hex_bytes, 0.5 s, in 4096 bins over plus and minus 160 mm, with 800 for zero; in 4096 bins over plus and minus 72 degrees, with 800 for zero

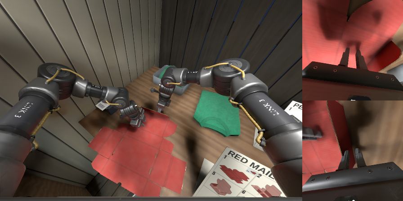R 60 604 470, -13 99 6, 37 -1 93, 20. L -52 645 392, 30 94 17, 24 -24 94, 20. Base. Head 0 48. Camera 665, 0 74 68, 100 0 0

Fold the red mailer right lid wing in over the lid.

4C4A107B37FC748800D0B800800800800800800D15800800800800800
